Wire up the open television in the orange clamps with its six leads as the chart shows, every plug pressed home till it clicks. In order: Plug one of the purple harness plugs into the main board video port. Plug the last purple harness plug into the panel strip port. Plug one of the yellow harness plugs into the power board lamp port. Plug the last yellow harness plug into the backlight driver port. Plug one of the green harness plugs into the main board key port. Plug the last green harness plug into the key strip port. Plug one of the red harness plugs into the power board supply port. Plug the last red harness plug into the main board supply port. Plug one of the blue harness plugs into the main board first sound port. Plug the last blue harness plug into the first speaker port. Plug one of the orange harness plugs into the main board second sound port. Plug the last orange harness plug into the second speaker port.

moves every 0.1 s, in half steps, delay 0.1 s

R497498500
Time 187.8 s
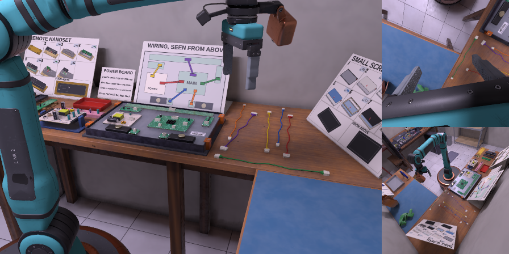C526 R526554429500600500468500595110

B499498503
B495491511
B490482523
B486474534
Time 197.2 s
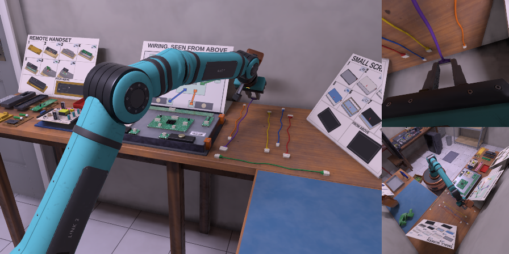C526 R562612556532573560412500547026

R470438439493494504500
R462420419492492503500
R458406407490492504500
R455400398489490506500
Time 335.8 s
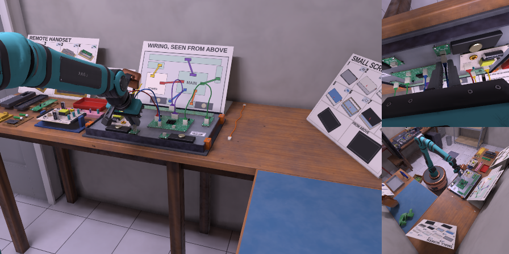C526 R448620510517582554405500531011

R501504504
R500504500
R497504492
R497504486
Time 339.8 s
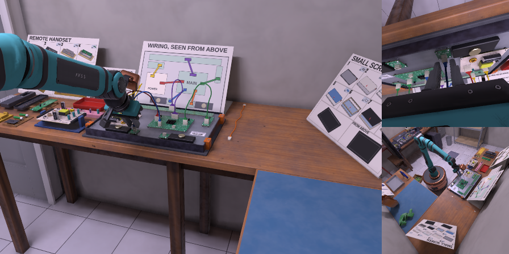C526 R447619506517582554405500531020

R499438436496500501500
R521432434493500501500
R551432438492500503500
R582440449492500503500
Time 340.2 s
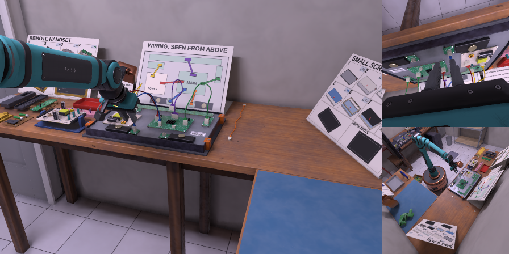C526 R449607494516584551405500530020

R612450462492500503500
R630464472
R641474480
R644480483
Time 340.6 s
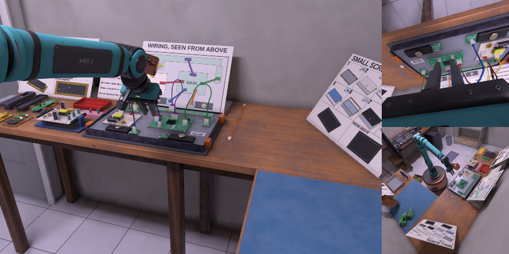C526 R471600488515586548405499530020

R647482486499500499500
R646484487
R644482492
R636484506
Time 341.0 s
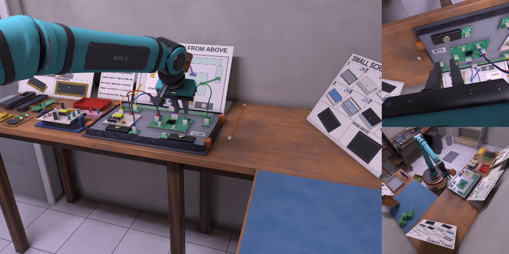C526 R497597486514587548405499530020

R624488528
R606494558
R592496586501502499500
R578498609503500497500
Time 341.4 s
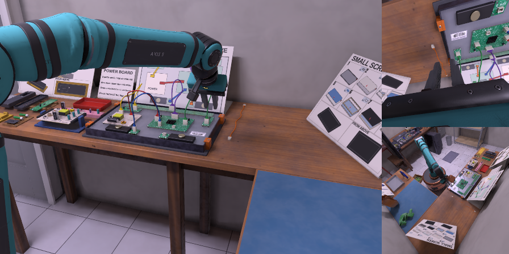C526 R516595492514587548405499530020

R571500622
R566502626503500497500
R566500629504500499500
R566502629
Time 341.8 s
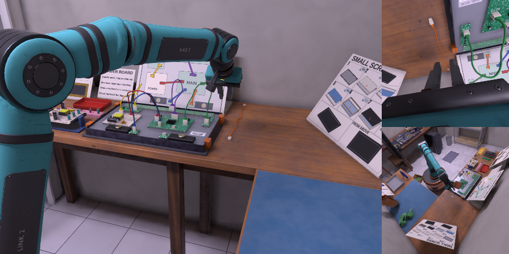C526 R530596514515586548405500530020

R564506629506500500500
R559516627507500501500
R554526627508500506500
R549536626511500508500
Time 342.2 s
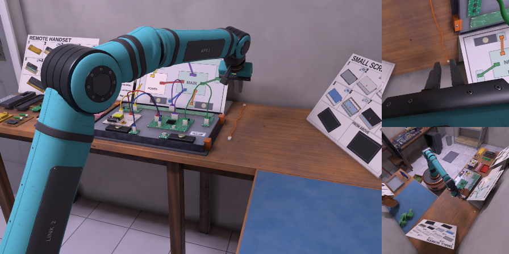C526 R542598537514585551405498530020

R544546626514500511500
R538554617516500510500
R534560608517500509500
R528558593517502503500
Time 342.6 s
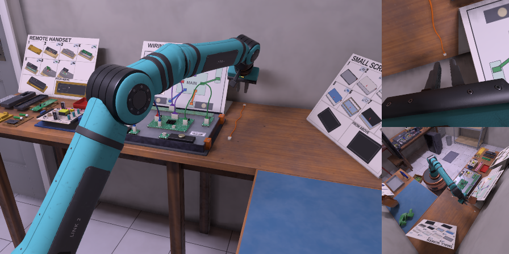C526 R550607560509582557405490529020

R523554576517502500500
R514542557514502497500
R510530538511502497500
R504516521
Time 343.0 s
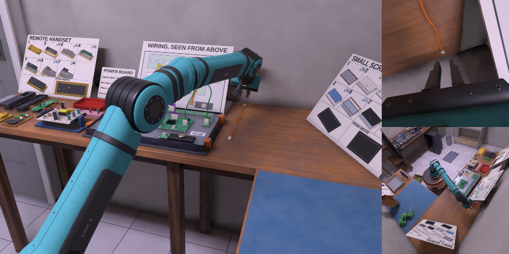C526 R555617573509577564405487529020

R500506508504500499500
hold
hold
R499496499
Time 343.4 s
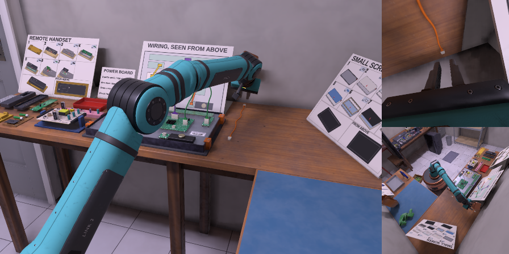C526 R555619575509575566405486529020

hold
hold
R497496500
R496496501
hold
hold
R496496499
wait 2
R500508506504500499496
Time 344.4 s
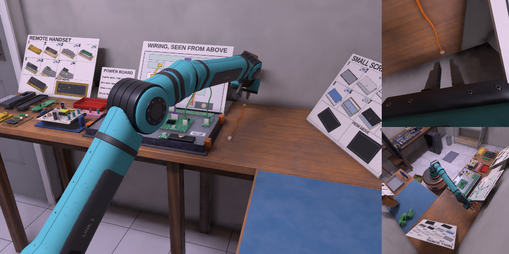C526 R555619576509575566405486529020

R504520516507502496500
R507538527513502493500
R508548534514502492500
R508550531510502490500
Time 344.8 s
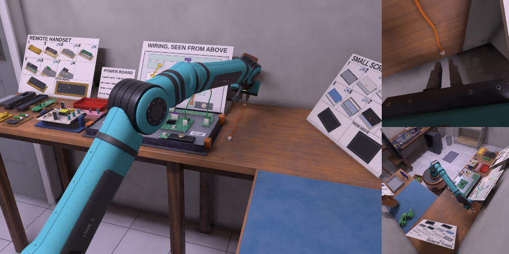C526 R556623579512571569405488529016

R507540527506500489500
R504524518
R501514513
hold
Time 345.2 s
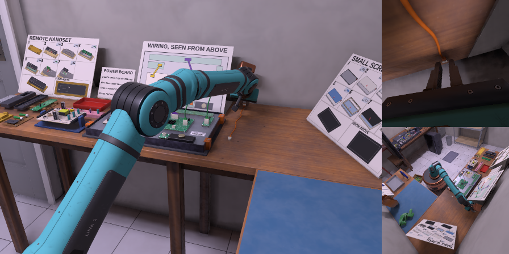C526 R558631584516568572405492529016

hold
R499496499
R499496499
hold
R499498499500502500484
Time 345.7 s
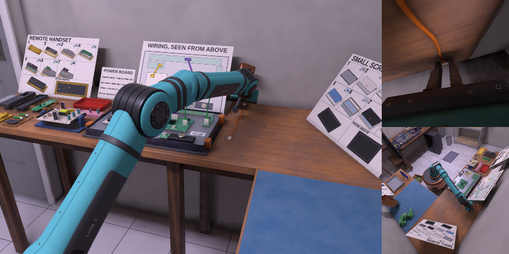C526 R558632584516568572405492529016

hold
hold
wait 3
R497494500
R497480497497498500500
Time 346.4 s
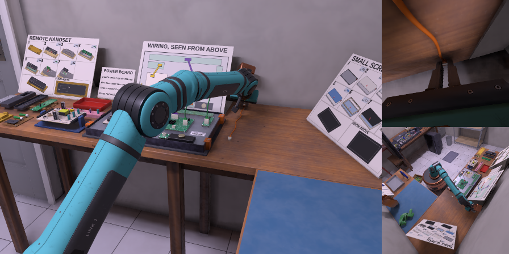C526 R558632584516568572405492530011

R496460493497498503500
R493426484494498506500
R492404480493500507500
R492410480493500507500
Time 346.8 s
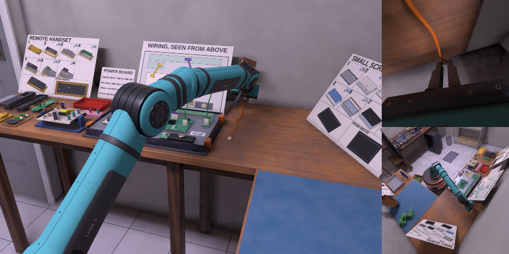C526 R557624583514570570405490529011

R494432486494500506500
R496464493
R497482497
hold
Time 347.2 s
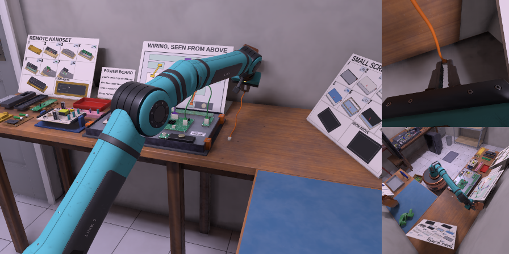C526 R557613581512573568405488529011

hold
R494488489
R490478476499500499500
R482458453496500499500
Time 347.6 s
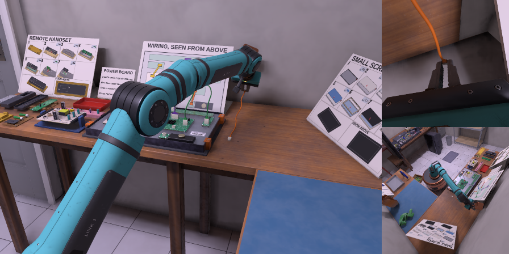C526 R557612580512573568405488529011

R476442434493498499500
R470428414490498499500
R465418400489500497500
R462412391487500499500
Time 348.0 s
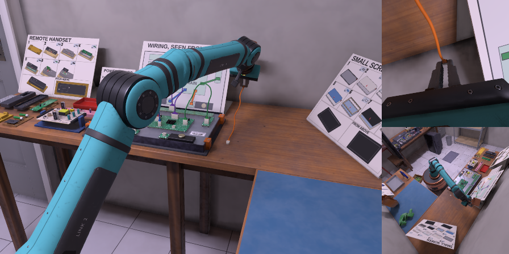C526 R553602567512575565405490529011

R462408388487500499500
R463410390487500499500
R463412390487500499500
R462410391487500499500
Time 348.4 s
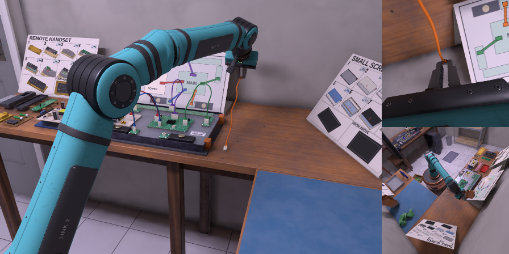C526 R546586548513579559405494530011

R462410391487500499500
R462410391489500497500
R462412391489500497500
R456418391487500499500
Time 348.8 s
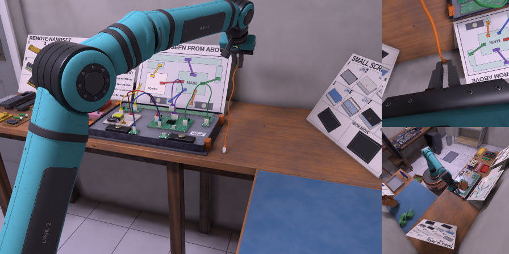C526 R539571528514583554405497530011

R445430394487500499500
R428450400489500500500
R412468404492500500500
R398486409493500501500
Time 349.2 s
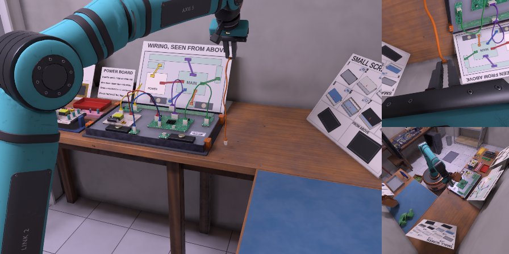C526 R527559507515587547405500530011

R388498411493500501500
R384510418493500501500
R386518425492500503500
R390536443487500504500
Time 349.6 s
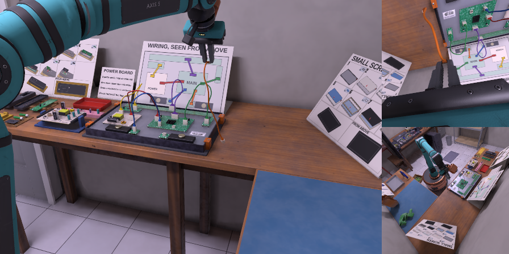C526 R509560494515588545405500530011

R395554460484500507500
R400578484480500508500
R404594500477500508500
R411604513472500508500
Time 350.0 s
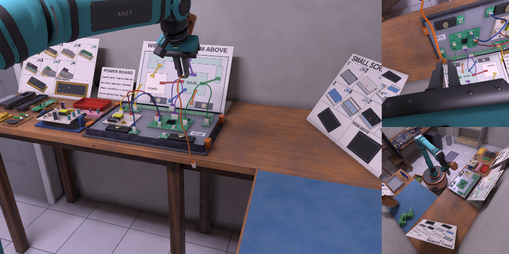C526 R490571488511593535405500531011

R419608518467498510500
R439612530462498513500
R459614538458500514500
R483612554453500516500
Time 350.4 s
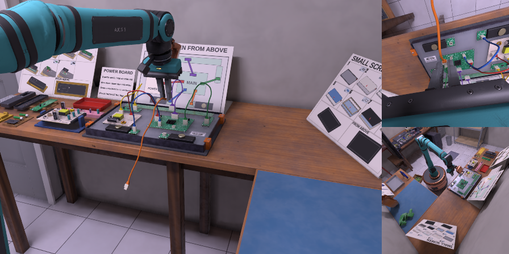C526 R476594493504599512405500530011

R501604561452500517500
R510588564458500514500
R514568557466502511500
R511544542476500507500
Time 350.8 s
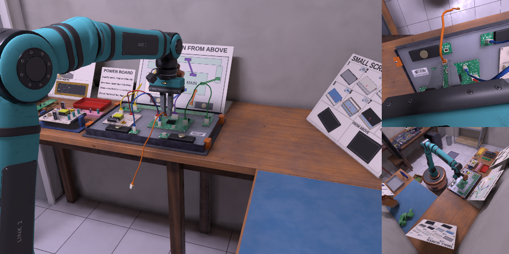C526 R478611504495599485405500530011

R507524527486500506500
R503510514
hold
hold
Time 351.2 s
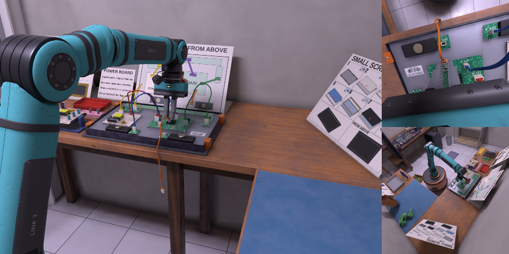C526 R479615508493597478405500530011

hold
hold
hold
R501498499
